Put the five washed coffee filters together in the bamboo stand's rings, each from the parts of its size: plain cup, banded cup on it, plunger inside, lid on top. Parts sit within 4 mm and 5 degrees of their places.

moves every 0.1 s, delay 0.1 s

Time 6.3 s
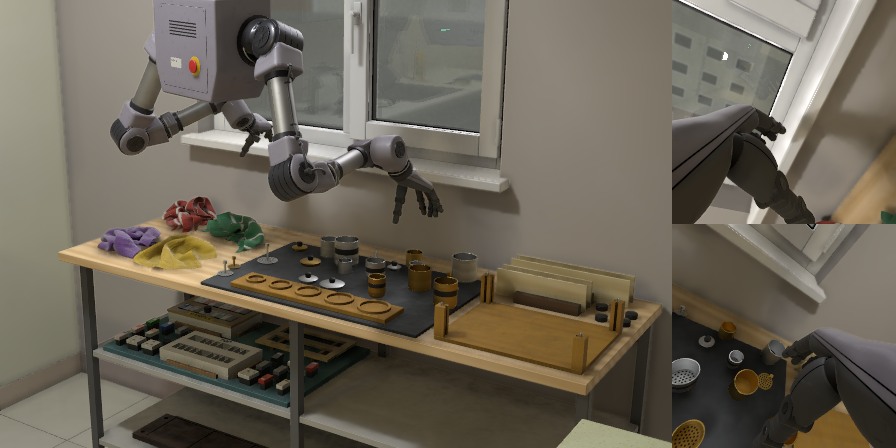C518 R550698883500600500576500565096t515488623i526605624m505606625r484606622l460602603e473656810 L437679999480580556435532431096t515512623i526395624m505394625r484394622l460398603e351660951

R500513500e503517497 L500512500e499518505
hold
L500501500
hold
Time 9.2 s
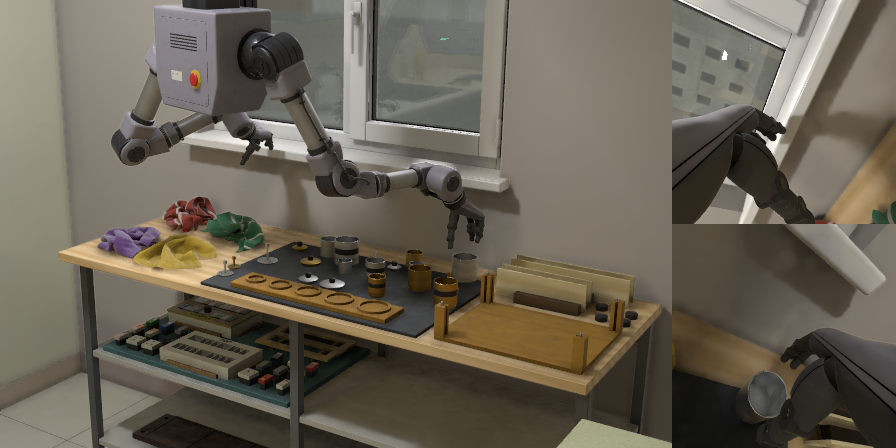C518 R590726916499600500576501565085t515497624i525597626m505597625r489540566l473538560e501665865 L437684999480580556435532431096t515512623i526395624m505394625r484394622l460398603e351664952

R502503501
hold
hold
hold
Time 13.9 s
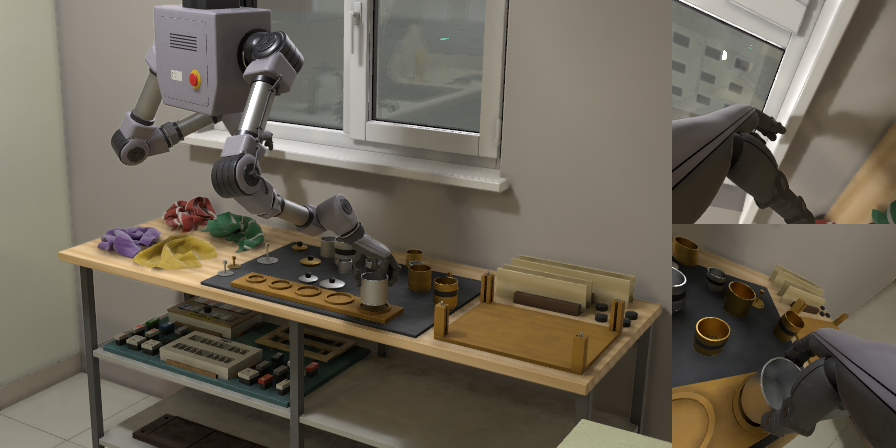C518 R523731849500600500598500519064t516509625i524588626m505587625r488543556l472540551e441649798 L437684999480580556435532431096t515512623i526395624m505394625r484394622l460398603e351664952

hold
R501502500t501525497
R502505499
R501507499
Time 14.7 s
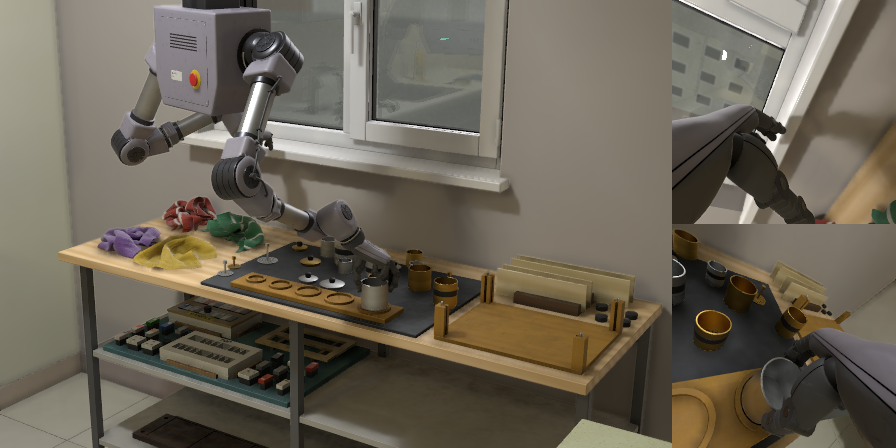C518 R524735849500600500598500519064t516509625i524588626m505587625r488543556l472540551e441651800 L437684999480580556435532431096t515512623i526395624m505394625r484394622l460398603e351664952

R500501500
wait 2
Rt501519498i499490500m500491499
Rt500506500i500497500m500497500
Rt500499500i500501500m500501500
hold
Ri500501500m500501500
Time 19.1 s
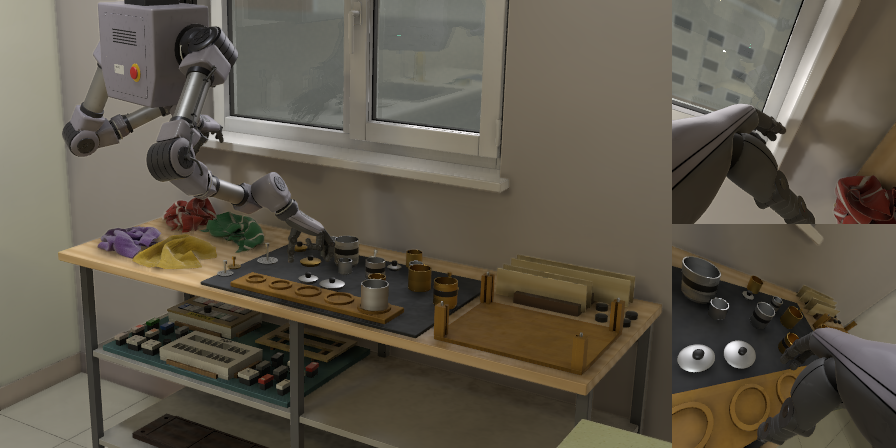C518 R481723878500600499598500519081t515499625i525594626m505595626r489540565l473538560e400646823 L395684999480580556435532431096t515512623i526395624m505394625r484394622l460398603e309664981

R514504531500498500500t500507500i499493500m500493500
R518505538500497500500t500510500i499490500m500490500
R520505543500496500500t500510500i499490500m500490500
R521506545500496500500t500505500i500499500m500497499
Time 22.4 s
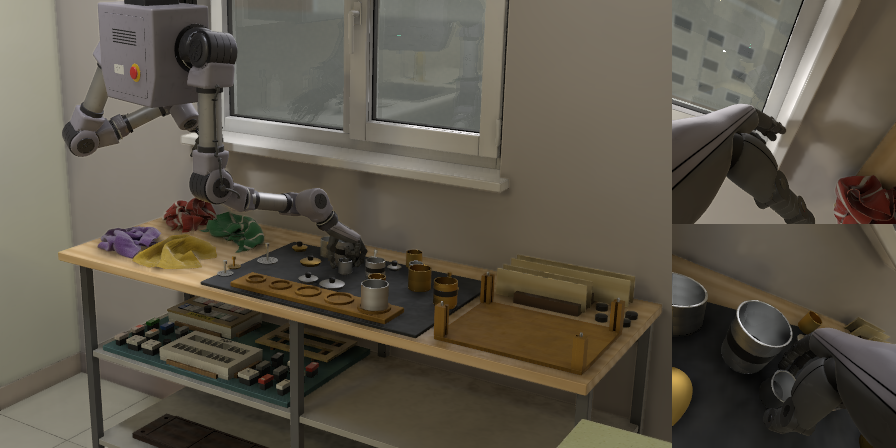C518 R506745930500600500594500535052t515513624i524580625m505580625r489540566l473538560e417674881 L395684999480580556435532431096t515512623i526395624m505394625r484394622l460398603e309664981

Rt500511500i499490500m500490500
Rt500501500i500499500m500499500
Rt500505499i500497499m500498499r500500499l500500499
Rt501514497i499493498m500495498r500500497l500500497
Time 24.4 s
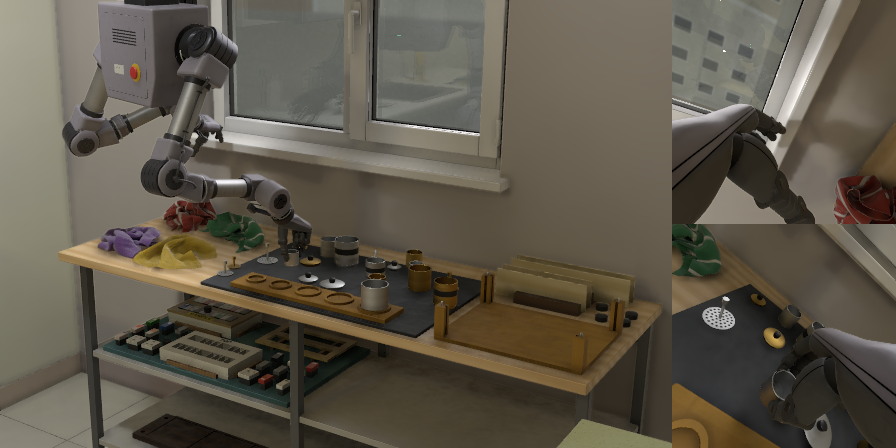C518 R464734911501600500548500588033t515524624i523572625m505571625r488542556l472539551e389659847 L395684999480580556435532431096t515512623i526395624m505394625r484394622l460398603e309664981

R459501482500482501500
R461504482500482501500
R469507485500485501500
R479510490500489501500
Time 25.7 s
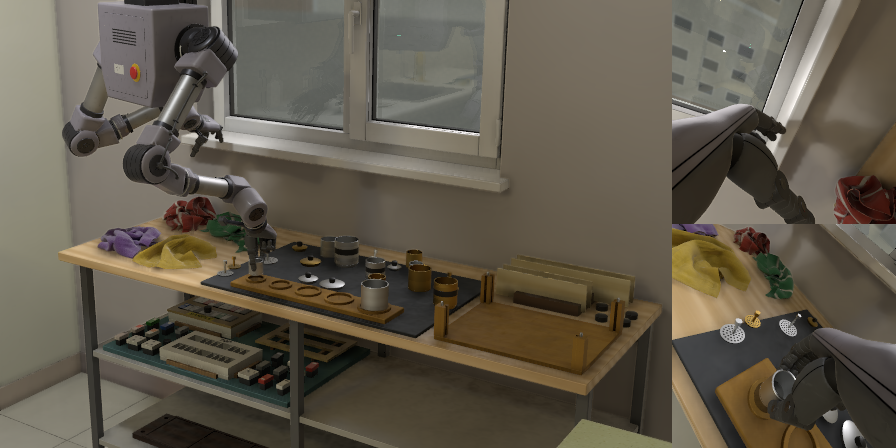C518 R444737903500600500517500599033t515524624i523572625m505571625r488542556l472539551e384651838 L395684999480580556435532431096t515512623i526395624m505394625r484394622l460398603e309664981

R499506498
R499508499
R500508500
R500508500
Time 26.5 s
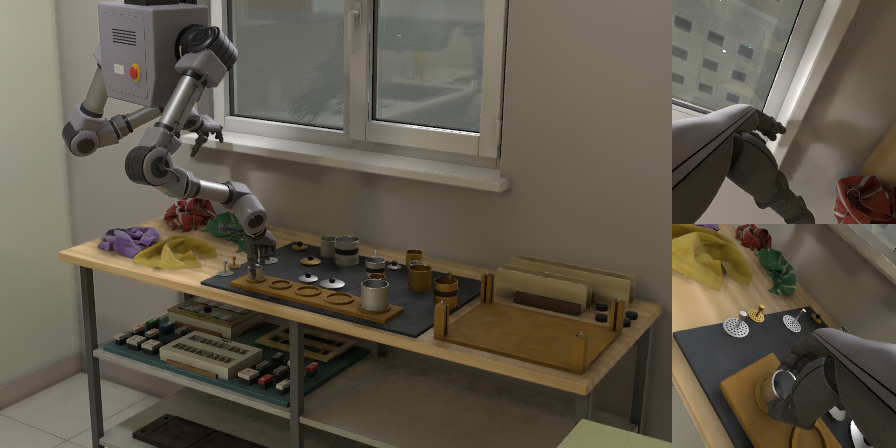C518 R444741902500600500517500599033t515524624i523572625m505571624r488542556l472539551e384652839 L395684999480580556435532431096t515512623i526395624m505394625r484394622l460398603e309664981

hold
Rt501516496i499491498m500493498r500501500l500501500
Rt500505499i500497499m500497499
Rt500499500i500501500m500501500r500499500l500499500
Rr500499500l500499500
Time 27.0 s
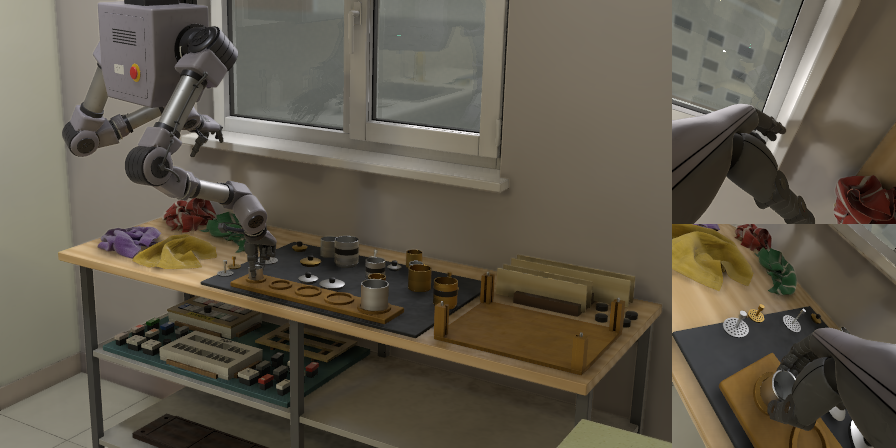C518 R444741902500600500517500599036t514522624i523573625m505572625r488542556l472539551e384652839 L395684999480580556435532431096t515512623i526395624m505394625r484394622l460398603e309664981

Ri500501500m500501500
Rt500499500i500501500m500501500
Rt500497500i500503500m500503500
Rt500492500i501506500m500507500r500499503l500499502
Rt500490500i501509500m500510500r500499505l500499505
Rt500489500i501510500m500511500r500499507l500498505
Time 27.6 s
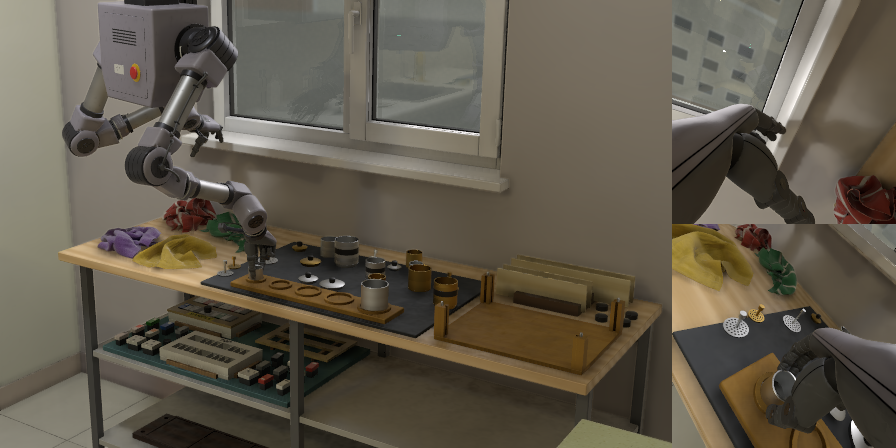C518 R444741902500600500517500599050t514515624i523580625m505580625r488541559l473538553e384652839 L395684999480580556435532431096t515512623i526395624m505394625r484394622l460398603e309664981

Rt500490500i501509500m500509500r500499506l500499505
Rr500500504
Rr500500503l500500503
hold
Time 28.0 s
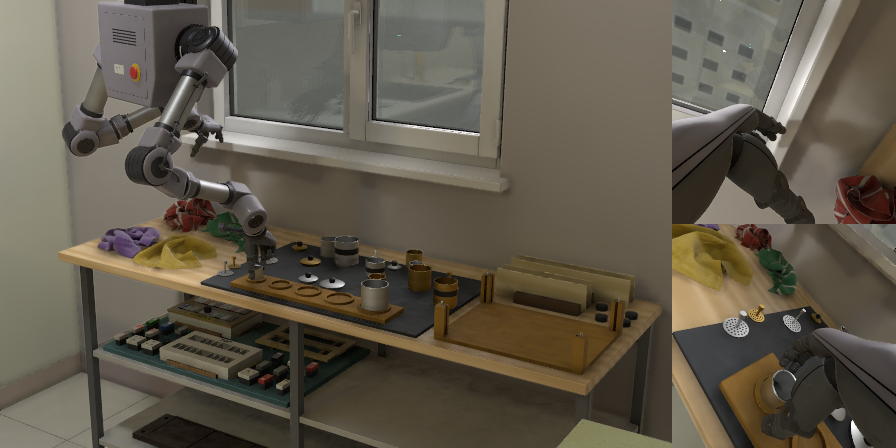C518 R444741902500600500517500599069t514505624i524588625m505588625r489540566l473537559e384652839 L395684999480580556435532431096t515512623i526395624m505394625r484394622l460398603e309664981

R500498500
R500489500500499500500
R502478503500498500500t501500500
R510470513500497500500
R520469526500495500500
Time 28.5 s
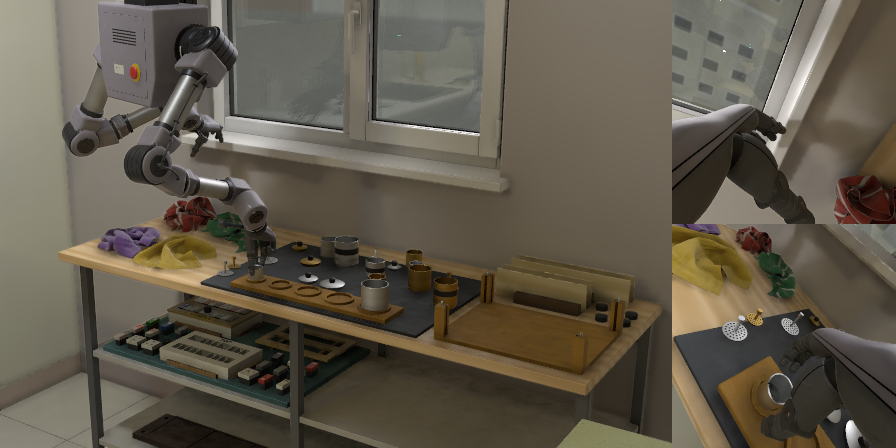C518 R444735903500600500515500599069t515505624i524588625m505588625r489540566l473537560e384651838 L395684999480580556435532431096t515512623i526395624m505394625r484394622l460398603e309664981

R529477539500494500500
R533488544500494500500
R535495548501494500500
R535498547500493500500
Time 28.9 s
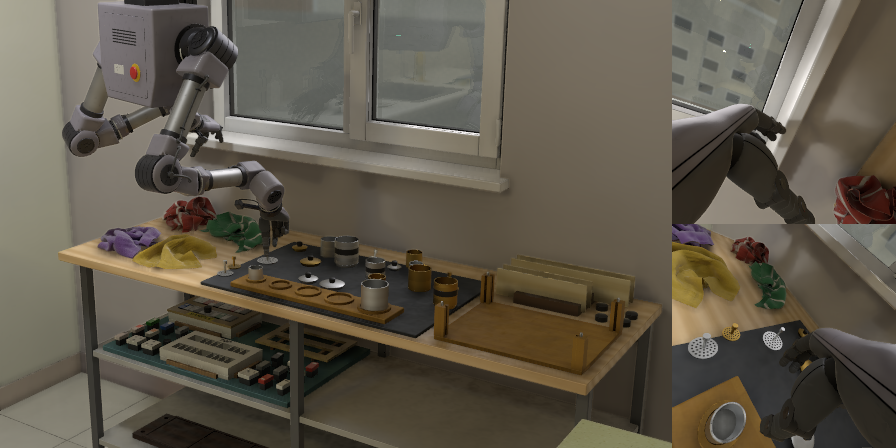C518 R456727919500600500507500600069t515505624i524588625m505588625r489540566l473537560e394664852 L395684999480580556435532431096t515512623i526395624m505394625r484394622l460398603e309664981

R535499547500493500500
R534499546500494500500
R535500547500494500500
R535499548500494500500
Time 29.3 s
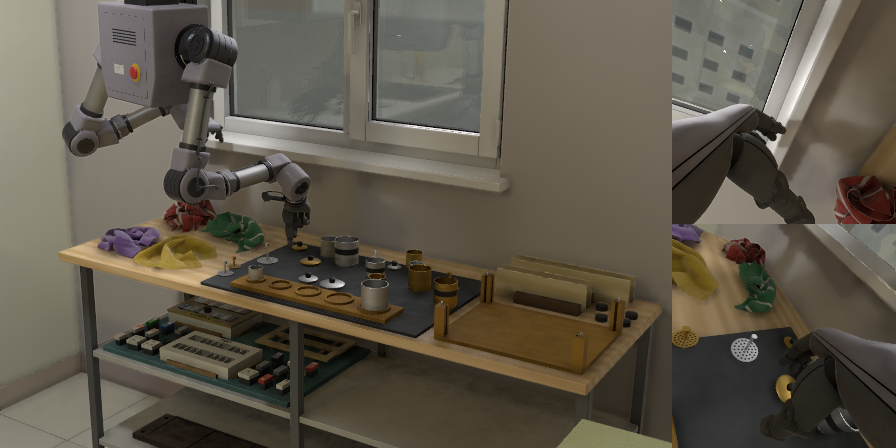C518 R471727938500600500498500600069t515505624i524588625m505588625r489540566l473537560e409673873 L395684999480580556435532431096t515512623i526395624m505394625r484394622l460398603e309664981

R535499547500493499500
R534499546500494499500
R534501544500494500500
R532503543501494500500
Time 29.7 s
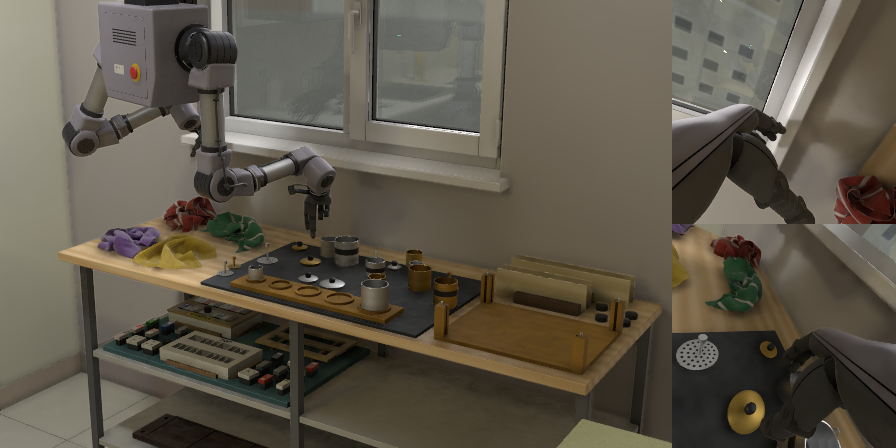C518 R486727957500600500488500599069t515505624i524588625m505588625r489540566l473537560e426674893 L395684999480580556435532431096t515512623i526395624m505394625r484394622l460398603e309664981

R524506532501495500500
R516509522500497499500
R507507509500499499500
hold
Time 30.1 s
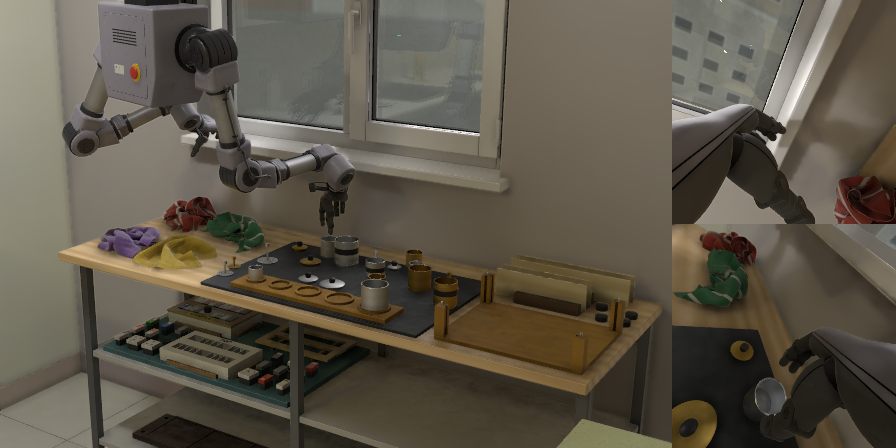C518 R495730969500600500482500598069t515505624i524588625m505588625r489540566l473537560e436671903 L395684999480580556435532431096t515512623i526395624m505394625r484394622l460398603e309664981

R500501499
hold
R500502500
R500508500
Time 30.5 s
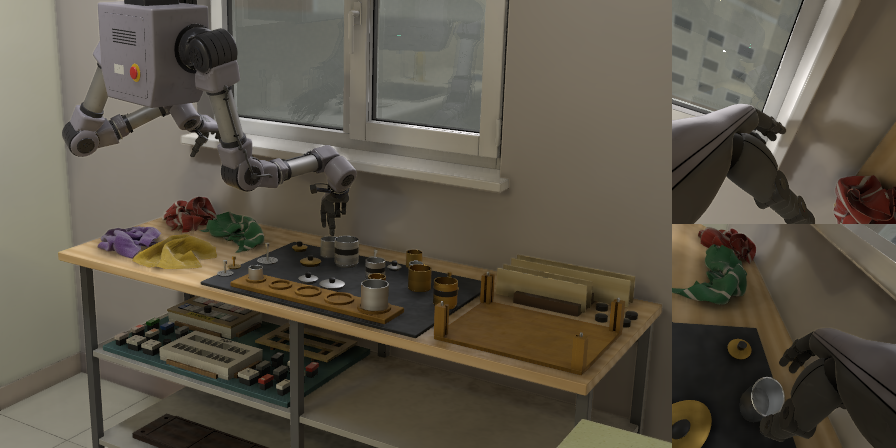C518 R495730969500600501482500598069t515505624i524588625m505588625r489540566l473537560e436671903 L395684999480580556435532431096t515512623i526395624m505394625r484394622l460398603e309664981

R500515500
R500521499
R501524499
R500522500
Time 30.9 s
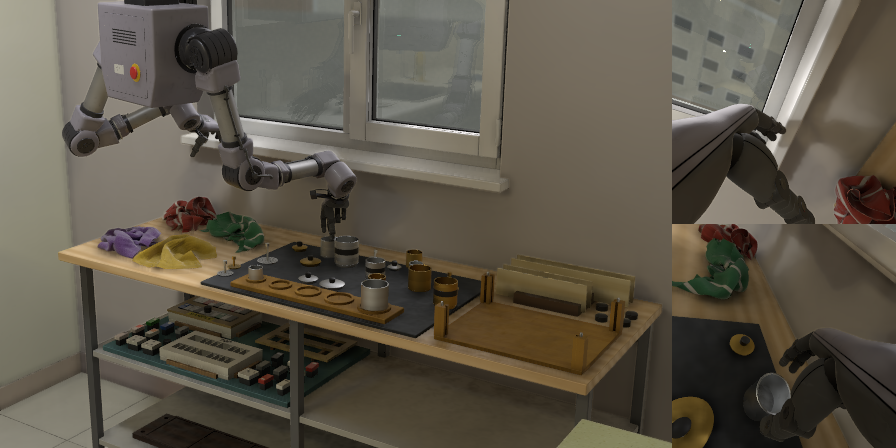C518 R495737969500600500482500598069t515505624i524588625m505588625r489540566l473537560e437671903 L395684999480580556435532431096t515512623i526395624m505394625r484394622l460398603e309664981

R500516501500500500500
R500508501
R500503500
hold
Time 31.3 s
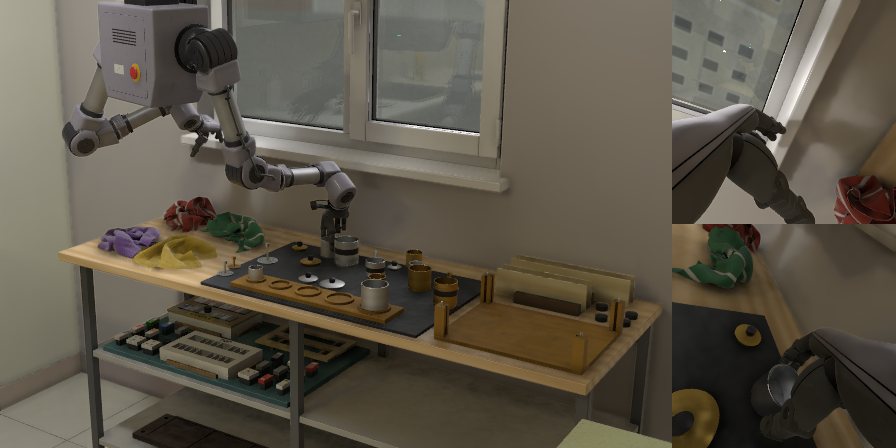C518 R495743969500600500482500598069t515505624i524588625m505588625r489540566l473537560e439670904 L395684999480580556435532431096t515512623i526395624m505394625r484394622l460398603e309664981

hold
Rt500505500i500496500m500496500
Rt500508500i499493500m500493500
Rt500511500i499490500m500490500
Rt500506500i499494500m500490500
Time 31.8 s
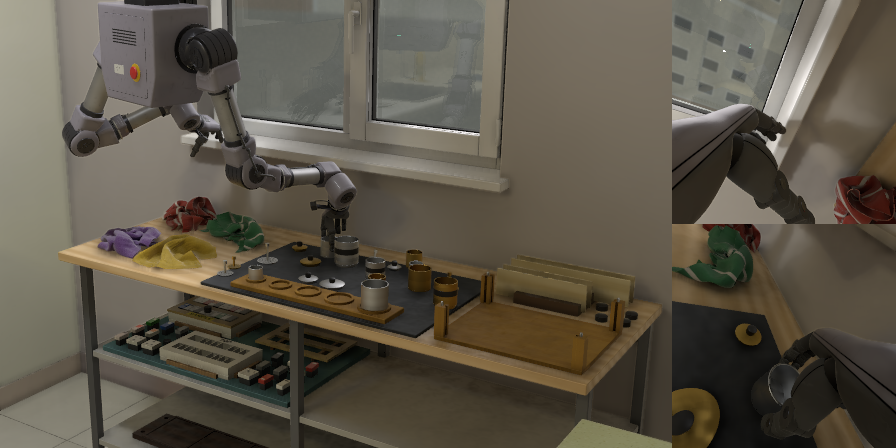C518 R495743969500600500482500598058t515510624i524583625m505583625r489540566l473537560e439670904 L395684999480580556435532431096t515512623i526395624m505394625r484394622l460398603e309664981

Rt500505500m500498500r500500499l500500499
Rt501514498i500495499m500496499r500500497l500500498
Rt501523496i499491499m500493498l500500497
Rt501522496i499490499m500491498r500500497
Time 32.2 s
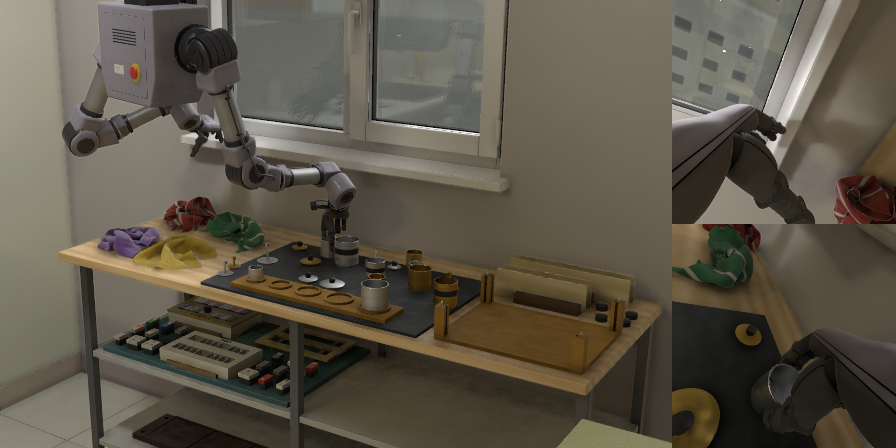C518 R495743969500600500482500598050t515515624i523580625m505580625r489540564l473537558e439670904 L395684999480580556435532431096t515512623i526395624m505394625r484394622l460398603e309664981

R500494500500501500500t501523496i499487499m500488498r500500497l500500497
R500483500500503500500m500487497
R500468500500507500500t503523496i499487498r500500497l500500498
R500455500500512500500m500488497l500501498
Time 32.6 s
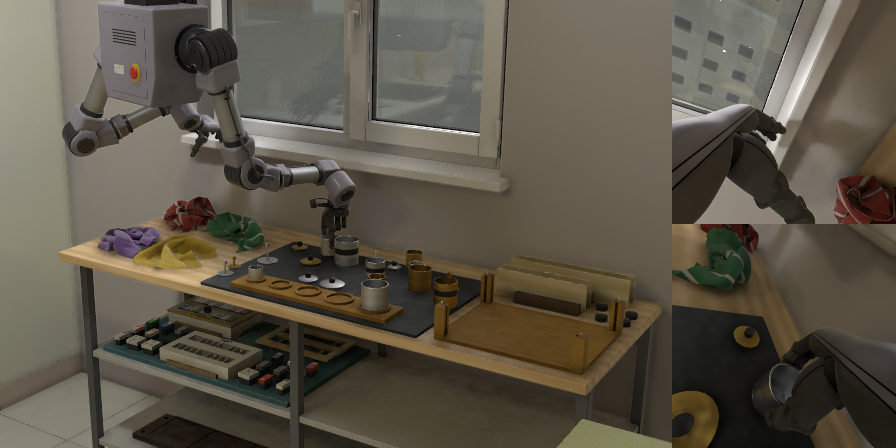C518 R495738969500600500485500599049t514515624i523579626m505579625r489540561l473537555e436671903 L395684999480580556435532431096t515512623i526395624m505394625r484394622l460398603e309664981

R499451494499515500500i499488498r500501497l500501498
R498454483499516501500
R496468468500517501500r500501498l500501498
R494486453500517500500
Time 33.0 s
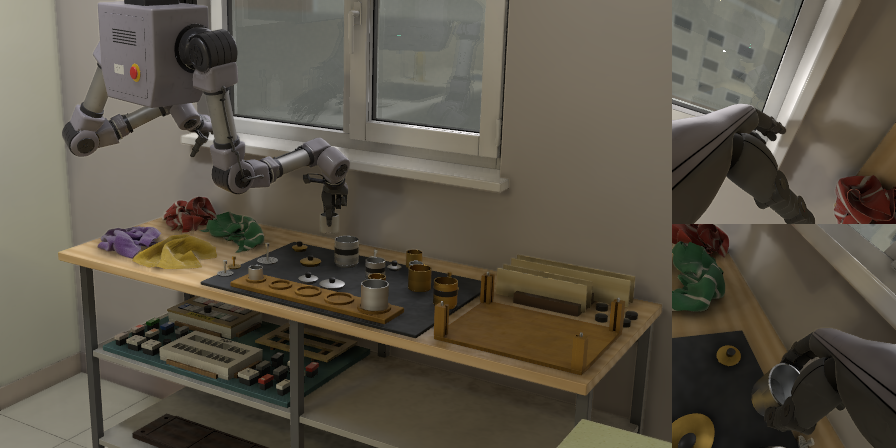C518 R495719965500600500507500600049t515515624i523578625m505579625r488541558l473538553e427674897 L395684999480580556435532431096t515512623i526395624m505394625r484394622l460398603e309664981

R491501444500518500500
R491508441500518500500r500501499l500501499
R492510442500518500500
R492511443500518500500
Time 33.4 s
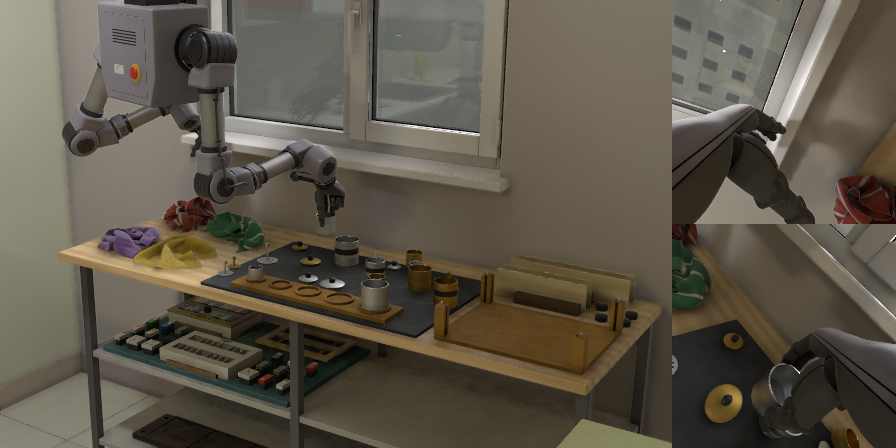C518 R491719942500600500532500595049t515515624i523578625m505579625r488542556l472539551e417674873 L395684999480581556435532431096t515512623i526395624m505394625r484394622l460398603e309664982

R491511443500518500500
R491511443499517500500
R492511442499517500500
R492511443500518500500
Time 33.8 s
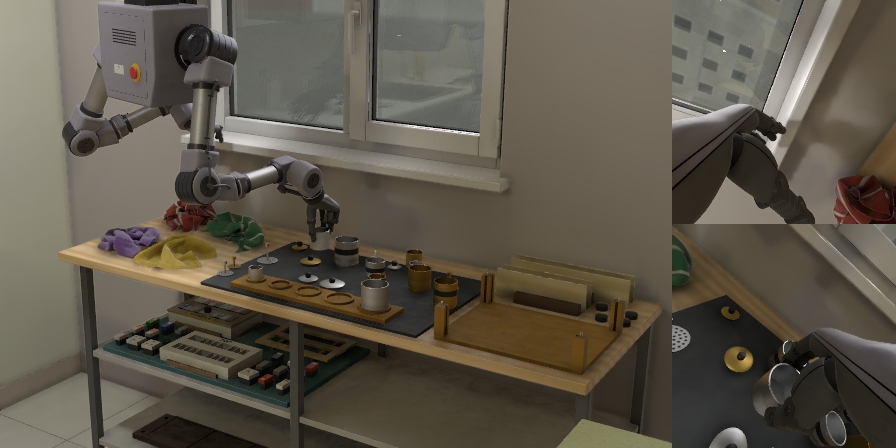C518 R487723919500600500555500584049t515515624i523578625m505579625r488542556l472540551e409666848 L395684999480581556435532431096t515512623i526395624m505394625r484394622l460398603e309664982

R492511443500518500500
R492511444500518500500
R492511446500517500500
R492512447500517500500
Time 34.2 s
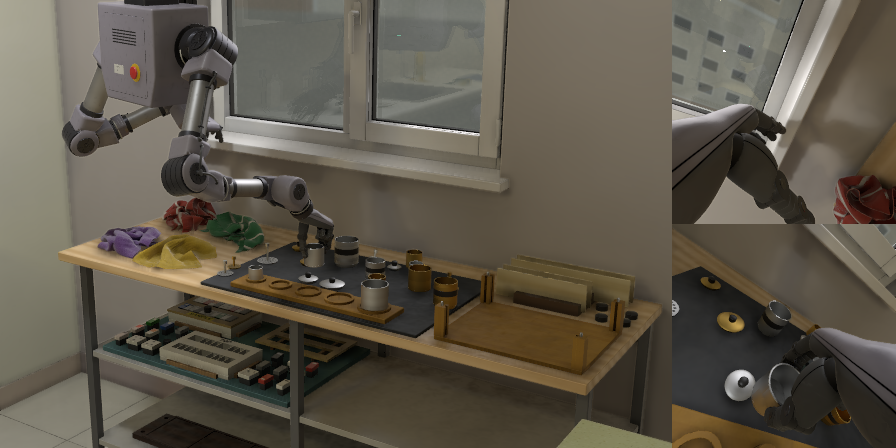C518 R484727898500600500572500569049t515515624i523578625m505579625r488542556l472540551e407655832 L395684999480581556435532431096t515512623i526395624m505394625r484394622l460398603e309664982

R493514455500515500500
R495516469499512500500
R497513483499507500500
R499506494500503500500
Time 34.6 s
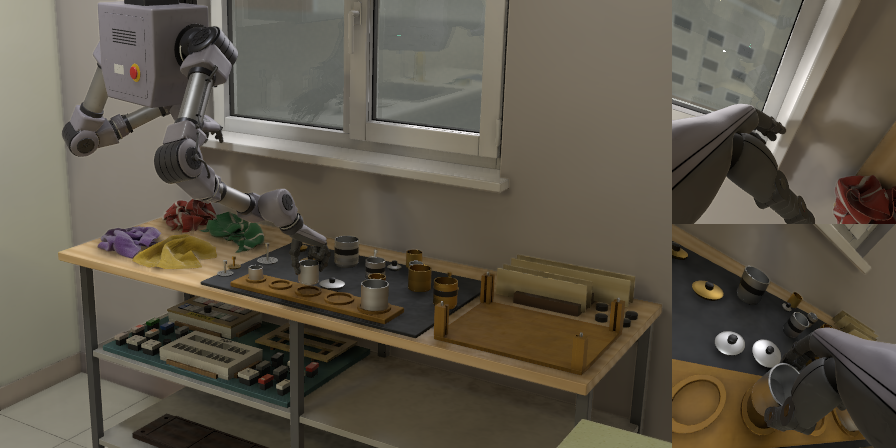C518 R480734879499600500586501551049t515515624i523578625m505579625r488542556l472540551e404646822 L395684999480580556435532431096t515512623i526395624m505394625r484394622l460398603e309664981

hold
hold
hold
hold
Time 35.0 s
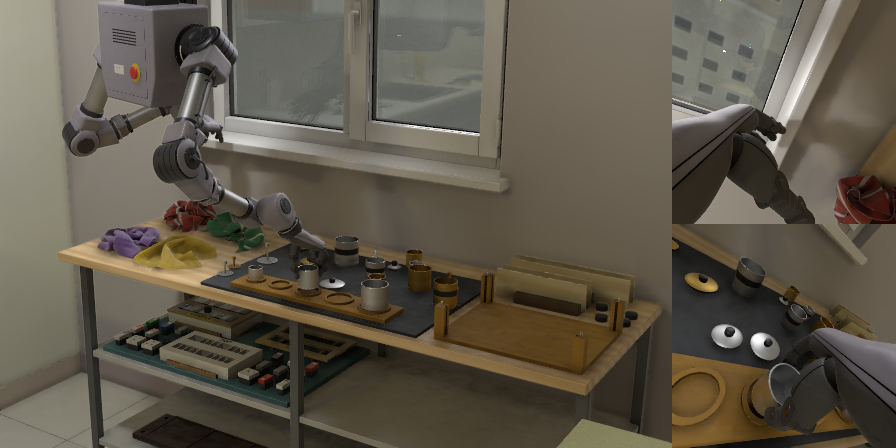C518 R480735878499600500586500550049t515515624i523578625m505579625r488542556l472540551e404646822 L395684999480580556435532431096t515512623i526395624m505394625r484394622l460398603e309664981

hold
R501500500
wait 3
R500503500
R500506500
R500508501
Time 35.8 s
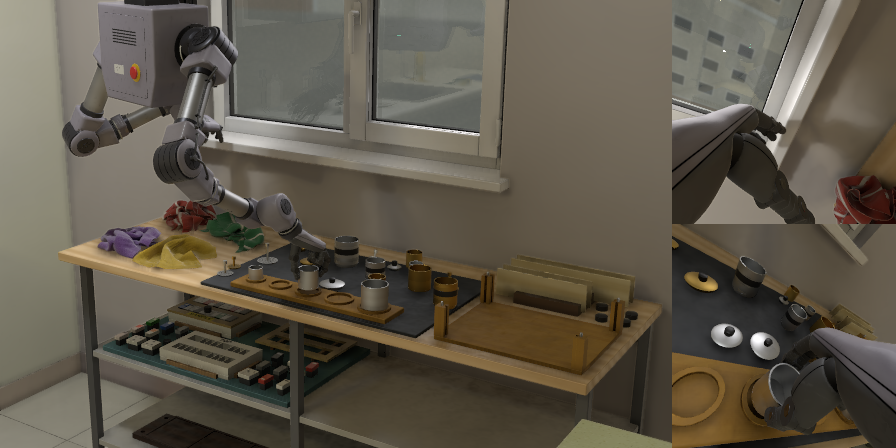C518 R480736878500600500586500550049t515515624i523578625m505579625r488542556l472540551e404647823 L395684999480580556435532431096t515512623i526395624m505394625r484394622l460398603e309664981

R500508501
R500507500
R500506499
hold
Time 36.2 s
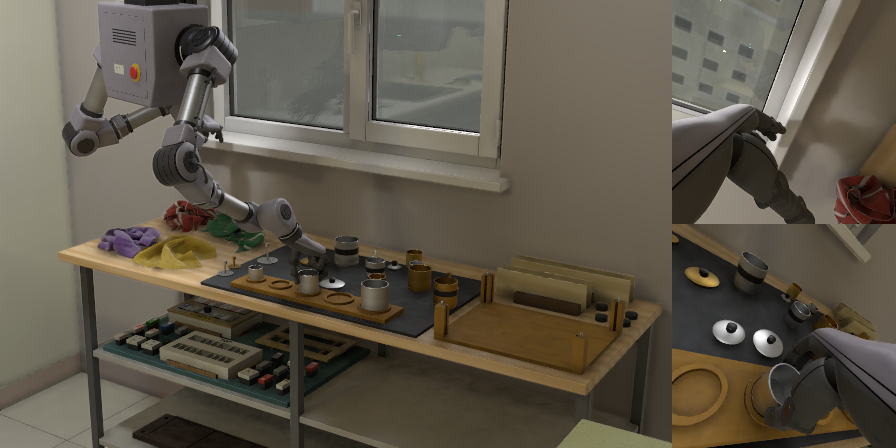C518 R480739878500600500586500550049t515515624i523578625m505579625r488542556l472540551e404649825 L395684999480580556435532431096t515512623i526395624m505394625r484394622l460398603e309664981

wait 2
Rt501512498i500494499m500494499
Rt500499500i500499500m500499500
Ri500501500m500501500
hold
R500501500t500501500i500501500m500501500
Rt501500500i500501500m500501500
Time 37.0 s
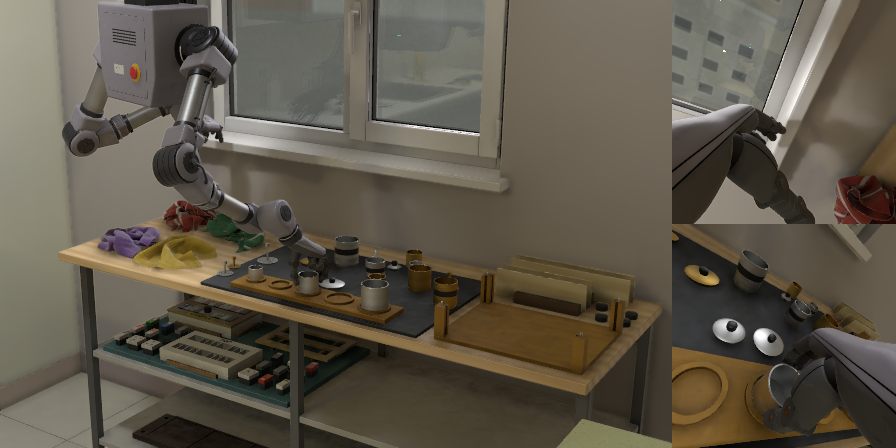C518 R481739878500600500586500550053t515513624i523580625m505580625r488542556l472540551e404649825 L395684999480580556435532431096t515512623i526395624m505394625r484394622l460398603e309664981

Rt500496500i500505500m500505500
Rt500491500i501508500m500508500r500499505l500499504
Rt500489500i501510500m500511500l501498505
Ri501508500r500499505l501498506
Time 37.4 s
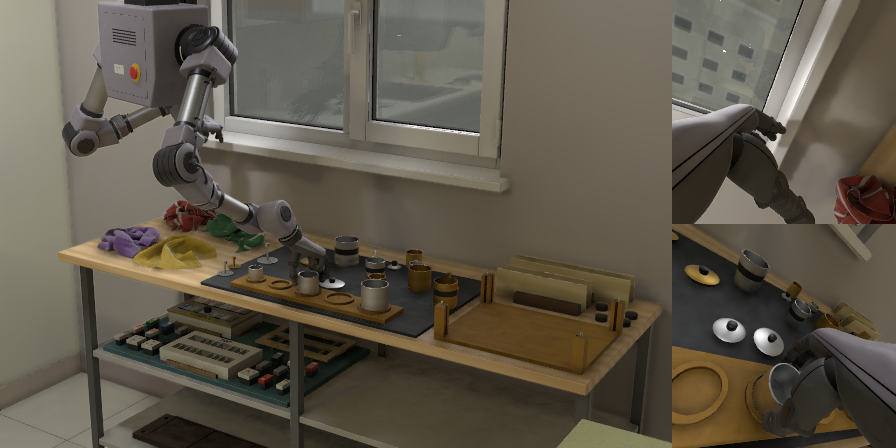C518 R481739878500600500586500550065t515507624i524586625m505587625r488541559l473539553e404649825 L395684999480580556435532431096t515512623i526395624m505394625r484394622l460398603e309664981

Rr500499505l500499505
Rr500499505
R500493500
R500483500500501500500l500500501
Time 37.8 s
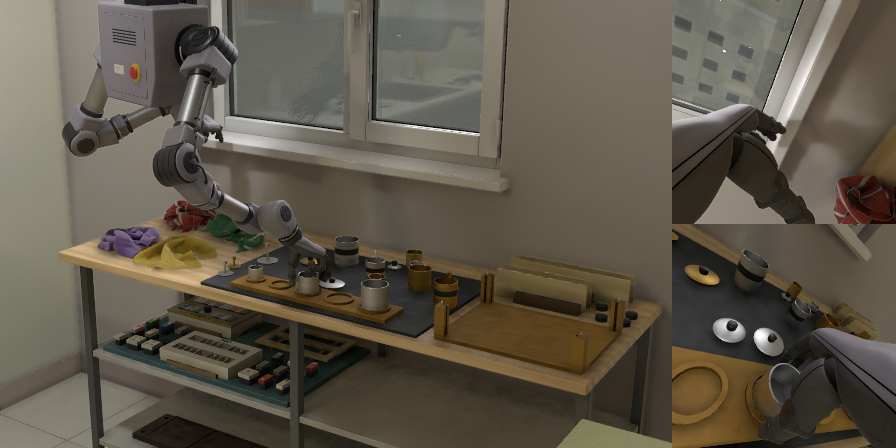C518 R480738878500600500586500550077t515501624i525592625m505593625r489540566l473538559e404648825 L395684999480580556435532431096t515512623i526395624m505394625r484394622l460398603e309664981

R505471501
R513462503500502500500
R527465507500503500500
R542476511500503500500
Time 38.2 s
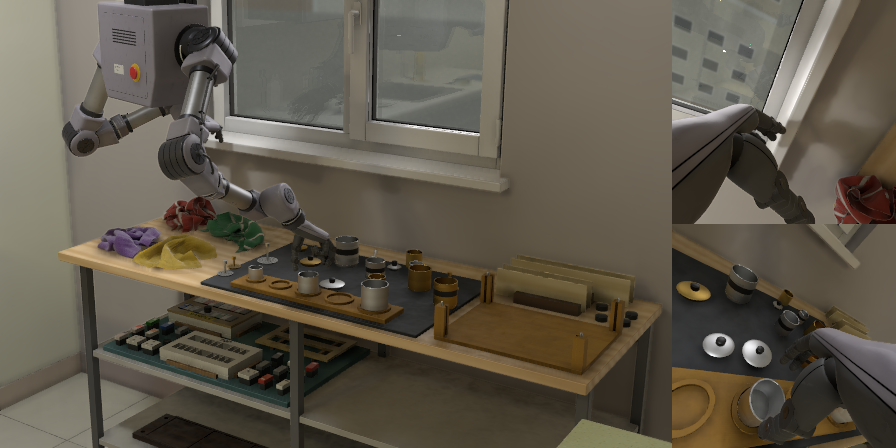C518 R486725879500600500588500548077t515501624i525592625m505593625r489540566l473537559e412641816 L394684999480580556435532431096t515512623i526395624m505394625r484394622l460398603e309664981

R551490514500503500500
R554498515500503499500
R556501515499504499500
R555502515499504500500
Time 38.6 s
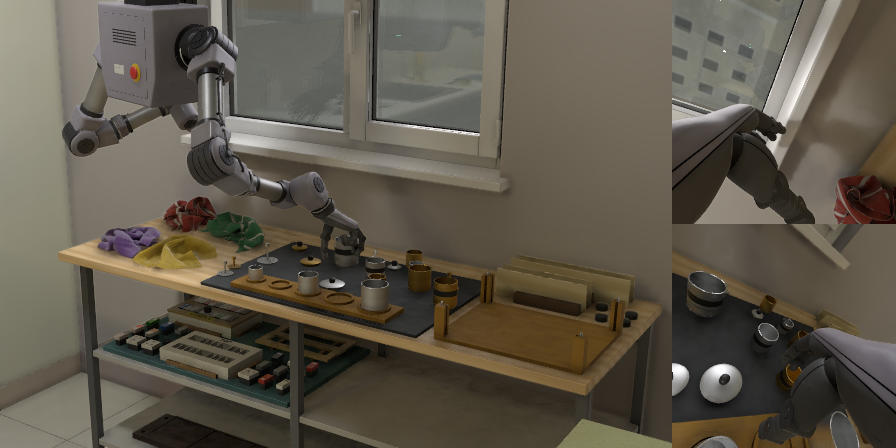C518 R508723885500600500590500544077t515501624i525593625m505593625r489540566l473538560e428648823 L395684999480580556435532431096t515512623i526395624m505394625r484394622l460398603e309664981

R556502515500503500500
R556503515500503499500
R555503514500503499500
R555503515500504499500
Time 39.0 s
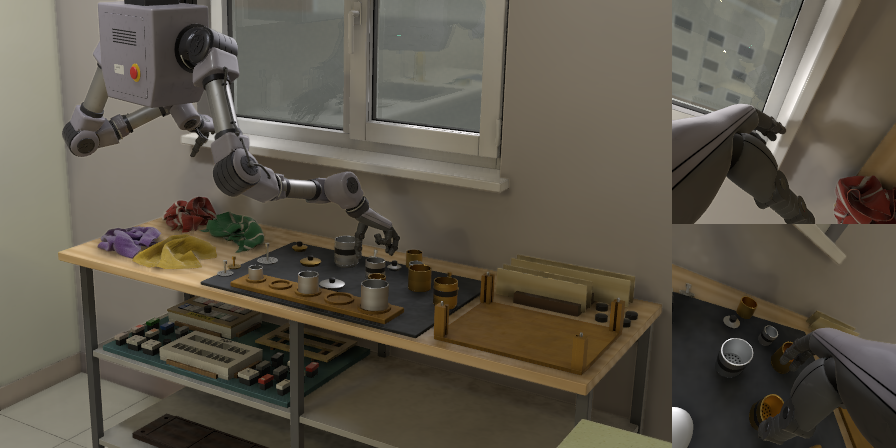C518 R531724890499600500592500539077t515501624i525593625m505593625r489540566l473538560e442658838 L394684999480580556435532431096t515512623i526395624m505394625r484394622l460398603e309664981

R554503515499503499500
R552505514499503500500
R544507512500503500500
R532510508500502499500
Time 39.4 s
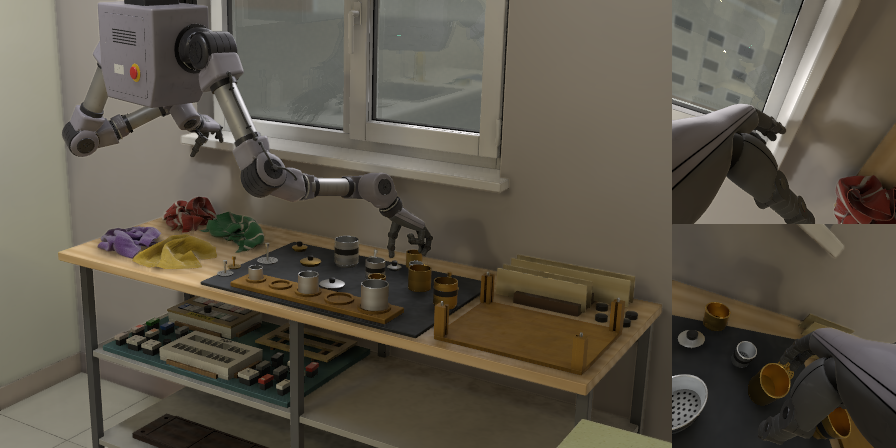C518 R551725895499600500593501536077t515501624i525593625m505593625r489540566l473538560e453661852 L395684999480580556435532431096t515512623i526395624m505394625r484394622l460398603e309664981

R518511504499502499500
R506507502499501499500
hold
hold
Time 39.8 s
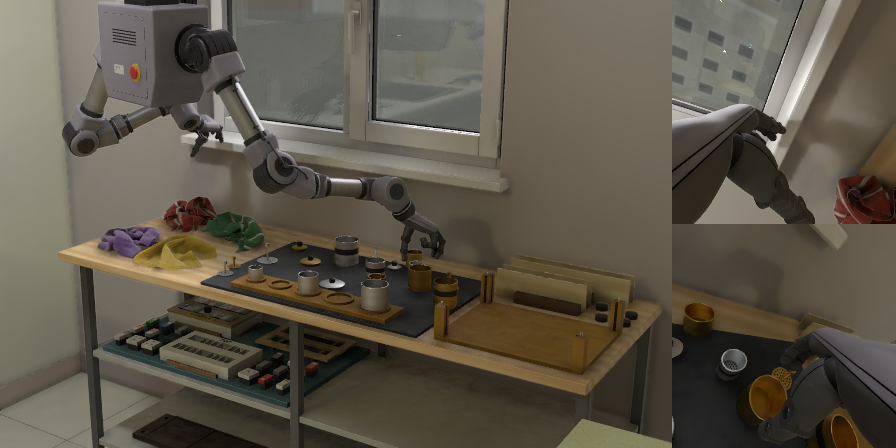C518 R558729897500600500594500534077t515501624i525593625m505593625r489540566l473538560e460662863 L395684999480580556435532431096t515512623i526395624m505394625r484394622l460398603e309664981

hold
R500507499
R500515499
R499523500
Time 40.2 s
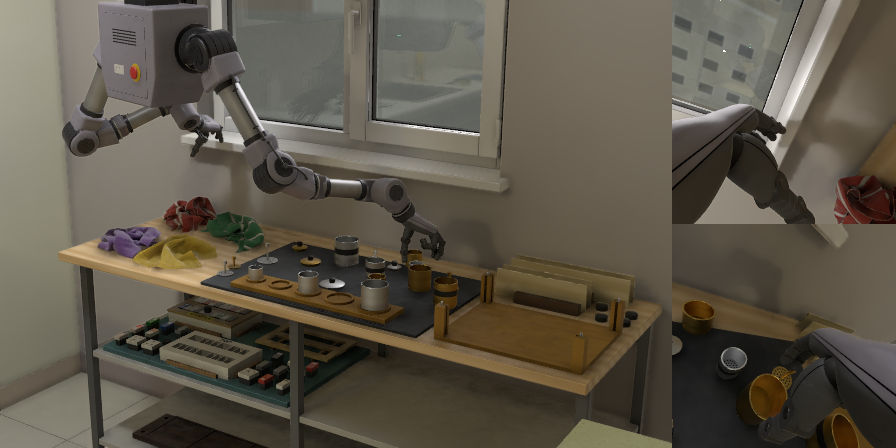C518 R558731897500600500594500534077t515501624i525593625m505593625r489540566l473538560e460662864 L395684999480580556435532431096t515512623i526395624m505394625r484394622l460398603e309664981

R499524500
R499522500
R500516500
R500509500
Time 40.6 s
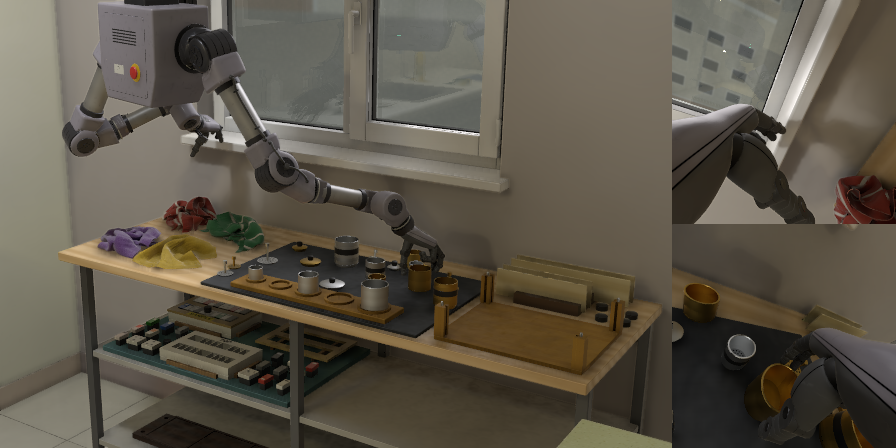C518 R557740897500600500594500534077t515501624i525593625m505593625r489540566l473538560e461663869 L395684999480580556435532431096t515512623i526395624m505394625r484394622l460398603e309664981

hold
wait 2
Rt500502500i500498500m500498500
Rt500506500i500495500m500495500
Rt500509500i499492500m500491500
